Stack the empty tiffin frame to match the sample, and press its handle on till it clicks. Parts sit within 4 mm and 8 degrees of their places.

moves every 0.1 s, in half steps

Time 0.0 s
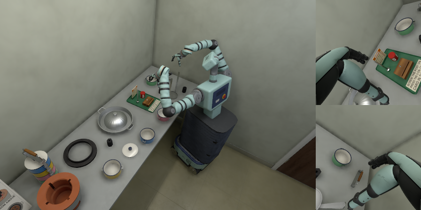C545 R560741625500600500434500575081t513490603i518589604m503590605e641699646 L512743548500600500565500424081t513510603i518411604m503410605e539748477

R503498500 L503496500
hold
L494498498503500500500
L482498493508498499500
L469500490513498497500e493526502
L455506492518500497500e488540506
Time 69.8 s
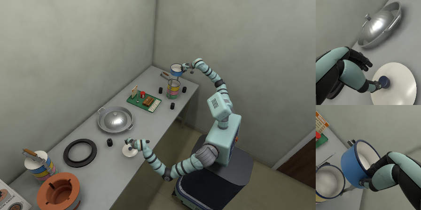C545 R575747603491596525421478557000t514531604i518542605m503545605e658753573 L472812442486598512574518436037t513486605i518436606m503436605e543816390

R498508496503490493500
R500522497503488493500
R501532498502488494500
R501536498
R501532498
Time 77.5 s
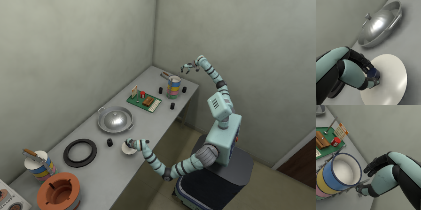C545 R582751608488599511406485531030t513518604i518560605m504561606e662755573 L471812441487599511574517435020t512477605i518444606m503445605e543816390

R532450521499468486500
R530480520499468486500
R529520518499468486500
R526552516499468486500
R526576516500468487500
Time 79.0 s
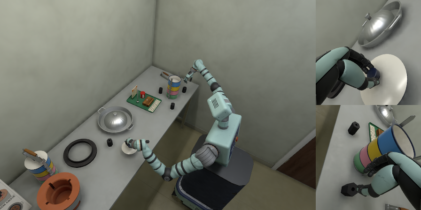C545 R599789620512599506411514457031t513518604i518561605m504561606e652764573 L471811441487599511574517435020t512477605i518444606m503445605e543816390

Lt503484496i499512497m501504499
hold
hold
hold
hold
hold
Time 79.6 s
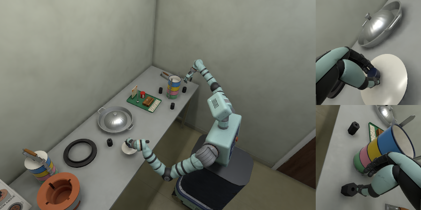C545 R598789620512599506411514458031t513518604i518561605m504561606e652764573 L471811441487599511574517435020t513477605i518444606m503445605e543816390

B501498501
B502491505
B505481511
B508472516
R505504507 B510463520
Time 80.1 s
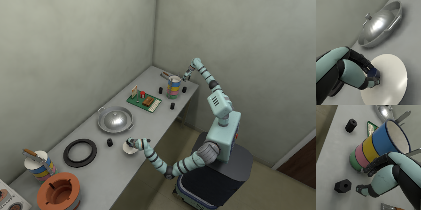C545 R594788627512599507412514454031t513518604i518561605m504561606e649764581 L474812444487599511577517438020t513477605i518444606m503445605e546816394

B512455525
B514449529
B516444532
B517440534
B518438536
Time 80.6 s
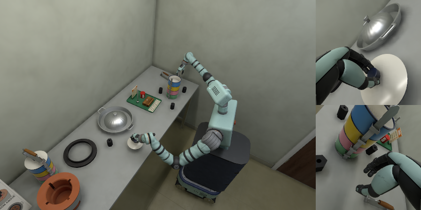C545 R579789651511599508418514444031t513518604i518561605m504561606e640764609 L482812454485599509584517448020t513477605i518444606m503445605e559816412

R503498500 B518437536
B518437535
B518440534
B517444532
B515448530
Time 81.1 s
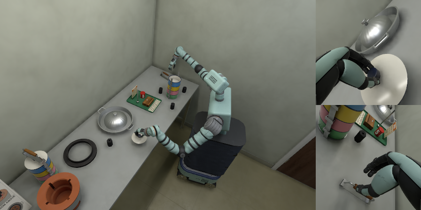C545 R559789674510599509427514434031t513518604i518561605m504561606e625764641 L488811466484599506590517460020t513477605i518444606m503445605e571816435

B512454526
B510462521
B508471517
Lt501484495 B506480512
B503490506
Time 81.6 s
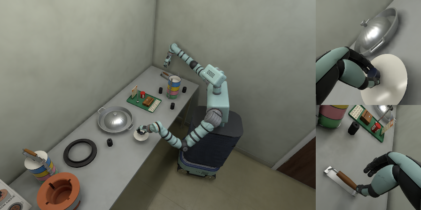C545 R547789685509599510431514429031t513518604i518561605m504561606e614764658 L491811472484599505592517466020t513477605i518444606m503445605e577816448

hold
hold
hold
hold
hold
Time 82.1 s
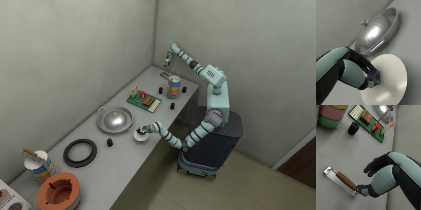C545 R547789684509599510431514429031t513518604i518561605m504561606e614764659 L491811472484599505592517466020t513477605i518444606m503445605e577816449

hold
hold
hold
R502512494
R501530493
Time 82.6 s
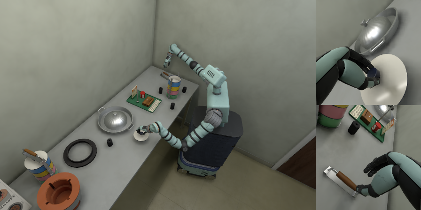C545 R547791684509599510431514429031t513518604i518561605m504561606e614765659 L491811472484599506592517466020t513477605i518444606m503445605e577816449

R498546493500498500500
R499556492
R501546493
R501530493
R501514496
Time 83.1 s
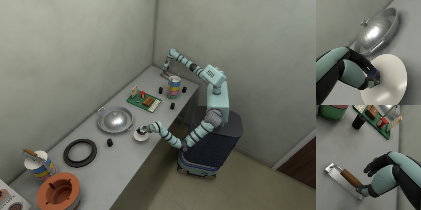C545 R546804682509599510432514428031t513518604i518561605m504561606e615773659 L491811472484599505592517466020t513477605i518444606m503445605e577816449

R503502497
hold
hold
R503508500
R503522500
R503530500498498499500
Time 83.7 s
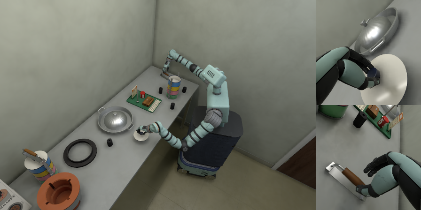C545 R546807682509599510432514428031t513518604i518561605m504561606e616774658 L491812472484599505592517466020t513477605i518444606m503445605e577816449

R504534498t500503500i500497500m500497500
R504528498t500505500i500495500m500494500
R503520497t500505500i500495500
R503510497t500505500i500495500m500494500
Rt500504500i500495500m500494500
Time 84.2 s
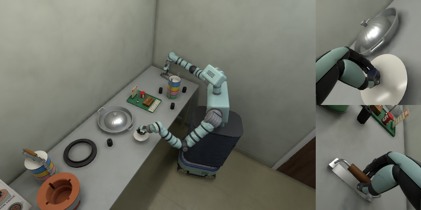C545 R546814682510599510433514427020t513523604i518555605m504555606e615778657 L491811472484599505592517466020t513477605i518444606m503445605e577816449

Rt500504500i500494500m500494500
Rt500499500i500498500m500499500
Rt500505499i499497499m500499499
Rt501511497i499495498m500497498
Rt501515495i499492497m500496498
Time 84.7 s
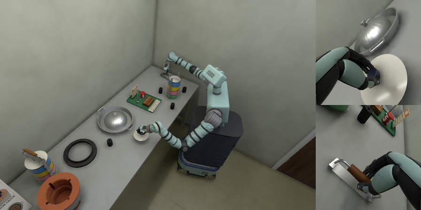C545 R546814682510599510433514427016t513524605i517552605m504552606e615778657 L491812472484599505592517466020t513477605i518444606m503445605e577816449

R503494497
R503484497t501514496i500491497m500494498
R503472497i500490497
R503462497
R501454498
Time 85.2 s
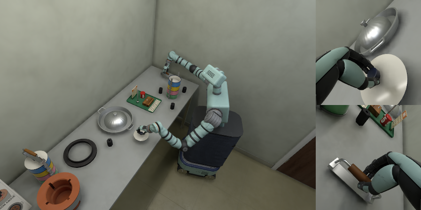C545 R546810682510599510433514427015t513525604i518552605m503552606e615776658 L491811472484599505592517466020t513477605i518444606m503445605e577816449

R501460498
R503472497
R503484497
R504492498
hold
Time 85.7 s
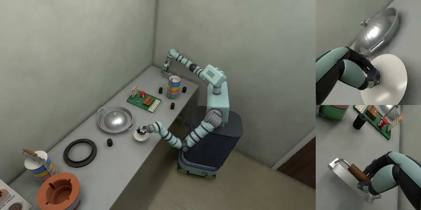C545 R546804683510599510433514427015t513525604i518552605m503552606e615773658 L491812472484599505592517466020t513477605i518444606m503445605e577816449

hold
R486482491502504501500 L511478496
R469466485502510501500 L522456495
R450450475500514500500 L533434494500502500500
R437436470500518500500 L541418500
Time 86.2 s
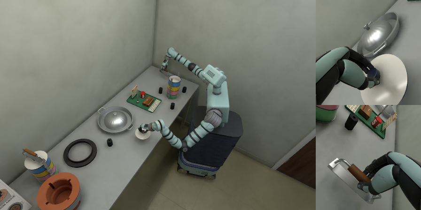C545 R539798680511599509428514432015t513525604i518552605m503552606e609769656 L496803471484599505592517465020t513477605i518444606m503445605e575813446

R430428466502522501500 L543410517501502498500
R432424463502522501500 L541412538e461456494
R444418458500524503500 L532426565501504498500e457456509
R461412450500526503500 L525440587e455456520
R488410444500526500500 L520452596501502498500e454458535
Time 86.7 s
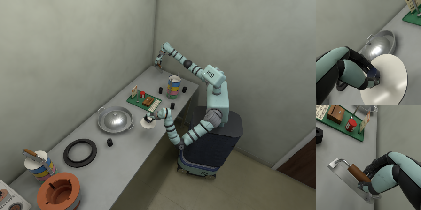C545 R522777669512599507415514450015t513525604i518552605m503552606e595756648 L505783485485599506592516463020t513477605i518444606m503445605e566802445

R515410440500524500500 L515460599501502498500e455462546
R532412438499522502500 L512462603501504498500e456462554
R540416437499522502500 L512460603e459460560
R546418437500522500500 L513462601e463460565
R546418437500520500500 L513462601e469462570
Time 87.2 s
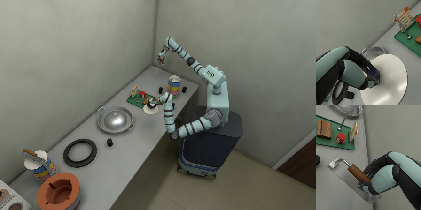C545 R529753652513599505405514471015t513525604i518552605m503552606e603750653 L508773514486599506591515462020t513477605i518444606m503445605e554790459

R544418436497520500500 L512464600501504498500e474462574
R544416436497522500500 L513462601e478460578
R545416438498522499500 L513462601e486462581
R545416438498520499500 L513462598502502501500t500485495i500512496e492462583
R542420439500520500500 L513464598503504500500
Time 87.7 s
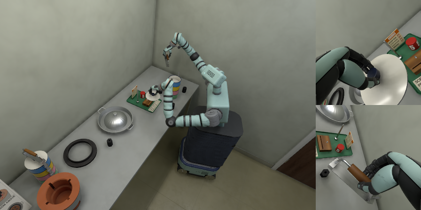C545 R541731635513599502401514490015t513525604i518552605m503552606e609735652 L511764542487599506591514460020t513477605i518444606m503445605e549778481

R538426443500518500500 L513464598
R531440456497514500500 L512462600502502501500
R522460469497510500500 L512464600502502501500t503484496i499510497
R511480483 L514466597503504500500e516444567
L514468588e513432547
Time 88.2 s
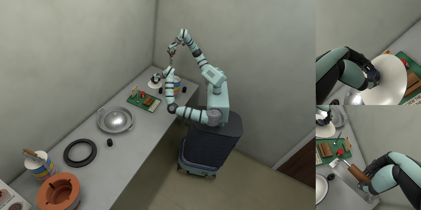C545 R547719625513599500401513502015t513525604i518552605m503552606e611724649 L514755570488599507590513458020t511478605i518445605m504445605e551763502

R503496497500500500500 L508474566e510436529
L506480541e509456518
L505488517e503474505
Le500492500
L501496496t504484496
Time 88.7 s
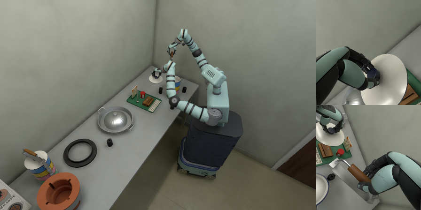C545 R547719625513599500401513502015t513525604i518552605m503552606e611724649 L515751581488599507590514458020t512477605i518444605m504445605e553752506

hold
hold
hold
hold
L502494494
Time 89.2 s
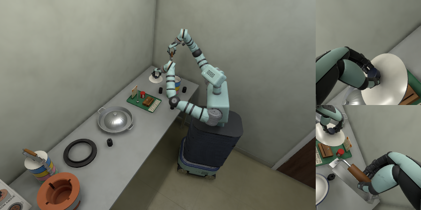C545 R547719625513599500401513502015t513525604i518552605m503552606e611724649 L515751581488599508590514458020t513477605i518444606m504445605e553752506

hold
Rt500514496m500495498 L504496495
hold
hold
B500502497
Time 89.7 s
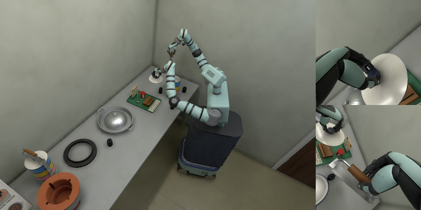C545 R547719625513599500401513502015t512525604i518552605m503552606e611724649 L515751581488599508590514458020t513477605i518444606m504445605e553752506

B499506488
B497513476
B496520464
B495526453
B495531444
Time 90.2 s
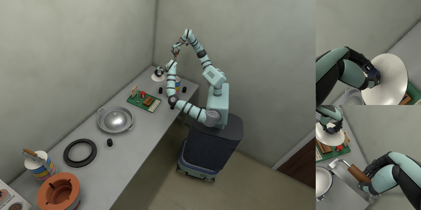C545 R559719628513599498402513513015t512525604i518552605m503552606e624723645 L521751588489599509584514448020t513477605i518444606m504445605e551752509

B494535436
B494538431
B494540427
B494541426
B494540427
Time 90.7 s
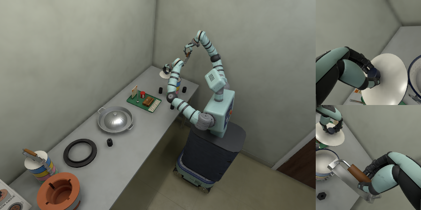C545 R587719630512599495409513539015t512525604i518552605m503552606e655724628 L540751601492599511567514428020t513477605i518444606m504445605e548752517

B494538431
B494535436
B495531444
B496525454
B497519464
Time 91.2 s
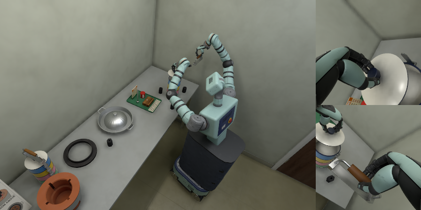C545 R611718625511599492420513559015t512525604i518552605m503552606e677724608 L559751607495599513549514414020t513477605i518444606m504445605e547752525

B498513476
B499506489
R501496498
hold
hold
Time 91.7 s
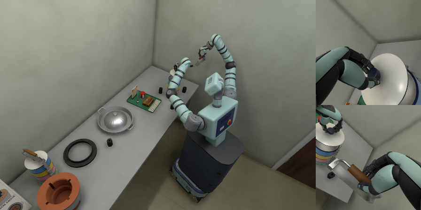C545 R616719624510599491423513562015t512525604i518552605m503552606e680724604 L563751609495599513545514412020t513477605i518444606m504445605e547752526

hold
hold
hold
hold
hold
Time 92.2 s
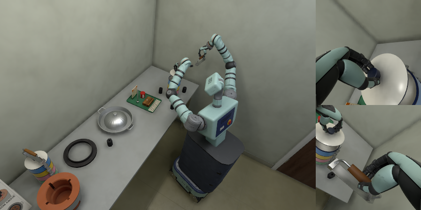C545 R615718624510599492423513562015t512525604i518552605m503552606e680724604 L563751609495599513545514412020t513477605i518444606m504445605e547752526

L497510497497500503500
L494526498495500503500
L497538497
L500544497
L498544496
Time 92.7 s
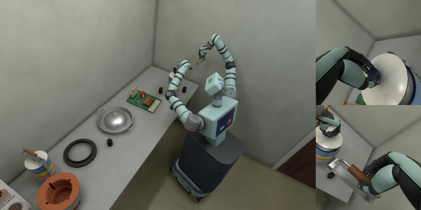C545 R616719624510599491423513562015t512525604i518552605m503552606e680724604 L562760609494599511545513411020t513477605i518444606m504445605e546757526

L499540494
L501530496
L501520496t501488497i499508498m500503499
L501510496t500496499i500503499m500501499
L501502496t500501500i500499500m500499500
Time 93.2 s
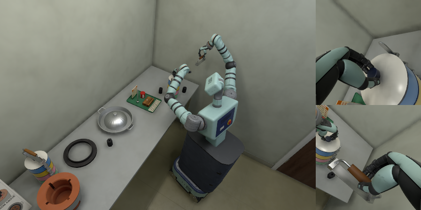C545 R616718624510599492423513562015t512525604i518552605m503552606e680724604 L562768609494599511545513411021t513478605i518444606m503445605e544763525

Lt500501500i500499500
L500500497t500502500i500498500m500498500
Lt500502500i500498500m500497500
Lt500506500i500495500m500494500
Lt500507499i500494499m500493500
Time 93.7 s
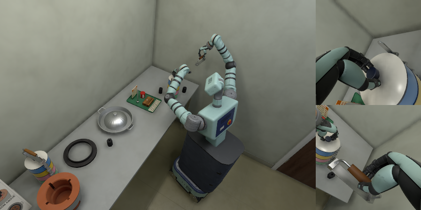C545 R615719624510599491423513562015t512525604i518552605m503552606e680724604 L562769609494599511545512411028t513481605i518440606m503441605e544763525

Lt500505499
Li499498500
hold
L500480497t500499500
L499460494500500503500
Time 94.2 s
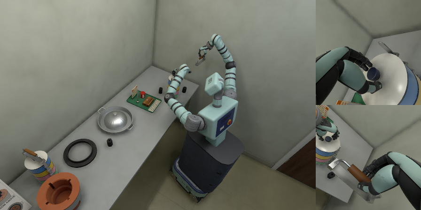C545 R615719624510599491423513562015t512525604i518552605m503552606e680724604 L562767609494599511545513411038t513486604i518436605m503436605e545762525

L488442480
R499496494 L475430461
R486500491 L460436442500498500500
R469508488500498500500 L447448426502496501500
R448518481500496500500 L439462417
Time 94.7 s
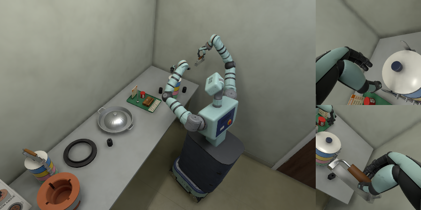C545 R612720623510599491423514562015t512525604i518552605m503552606e678724604 L553751598492599512546514412037t513485604i517436605m503436605e537756520

R431526477500496500500 L436474414501498498500
R419530476499496502500 L436484414
R415532475499494502500 L435492412500496500500
R416532473499494502500 L435496412
R415532472499494502500e423526502 L437498413e451516427
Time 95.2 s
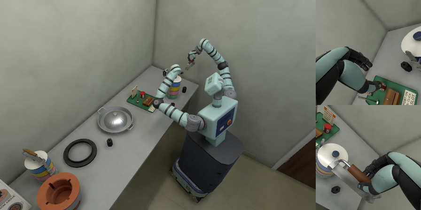C545 R590729617511599491420514558015t512525604i518552605m503552606e663728606 L535748575492599514547516413037t513485604i517436605m503436605e519757502

R415534472499494502500e420530497 L437498413500498500500e458520428
R415534475499494502500 L435498412500496500500e462520423
R419532476t502514496 L435498412e469518424
R426528476499496502500 L437498413500498500500e475520423
R444522480499496502500 L437498413500496500500e480524422
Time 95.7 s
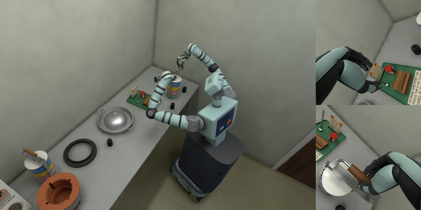C545 R567739611511599489417515554015t513525604i518552605m503552606e643734603 L517748551491599515549517415037t513485604i517436605m503436605e509762480

R464514487502496501500 L438498414e487524427
R482506493 L441498417500498500500e491526431
L445500422e497528441
L457500439499498502500
L470500458499496502500
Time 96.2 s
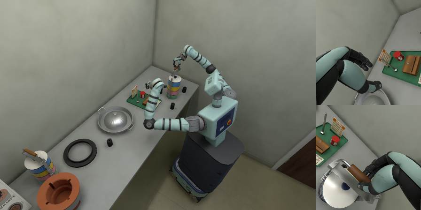C545 R561742609511599490416514552015t513525604i518552605m503552606e638735602 L501748530491598515551518416037t513485604i517436605m503436605e507768461

L485500477
hold
hold
hold
hold
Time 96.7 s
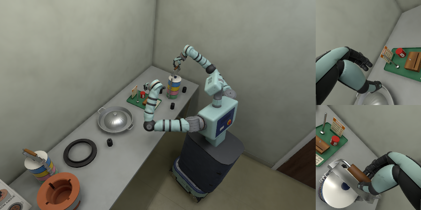C545 R561742609511599490416514552015t513525604i518552605m503552606e638735602 L499749527490598515552517416037t513485604i517436605m503436605e507769459

hold
R504496498
R506496499 L504496501
hold
L504496501
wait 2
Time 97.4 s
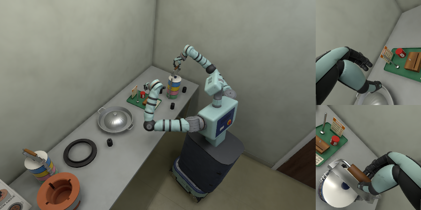C545 R561742609511599490416514552015t513525604i518552605m503552606e638735602 L499749528490598515552517416037t513485604i517436605m503436605e507768459

R504508498
R504518498497502500500
R504520498
R503520500
R503516500
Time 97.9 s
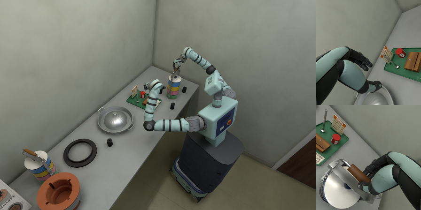C545 R561747609511599489416515553015t513525604i518552605m503552606e640738603 L499749528491598515552517416037t513485604i517436605m503436605e507768459

R504508498
R507504503
R511500509
R508498506
hold
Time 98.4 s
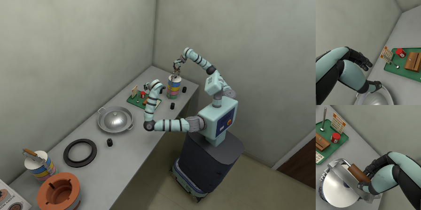C545 R562749611511599489416515553015t513525604i518552605m503552605e641740604 L499749528490598515552517416037t513485604i517436605m503436605e507768459

R501498496
R499498494
R501500496
R503500497
hold
